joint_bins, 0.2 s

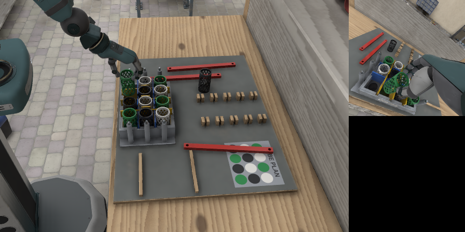R joints 9 3 146 -6 14, 450 -35 190, 4 14 -99, 94 -34 0, 38, tips 15 19 124, 24 74 125, 6 71 126. Torso joints 719. Base. Camera 372 -868 843, 19 67 -71, 97 -26 2

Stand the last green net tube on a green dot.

128 132 128 124 128 62 128 128 128 128 128 128 128 128 128 128 128 128 128
